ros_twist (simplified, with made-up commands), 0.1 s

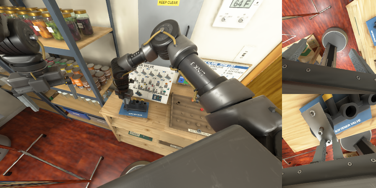R 547 -66 976, 0 0 -100, -67 -74 0, 17. L 436 196 1232, -10 11 -99, 25 -96 -13, 110. Head -20 48. Camera 125 -27 1512, 63 -23 -74, -34 -94 0

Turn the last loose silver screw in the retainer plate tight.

right_twist: {linear: {x: 0.000, y: -0.003, z: 0.006}, angular: {x: 0.00, y: 0.01, z: 0.37}}
right_gripper: {position: 0.017}
left_twist: {linear: {x: 0.000, y: 0.000, z: 0.000}, angular: {x: 0.00, y: 0.00, z: 0.00}}
left_gripper: {position: 0.110}
head: {pan: 0.00, tilt: 0.00}
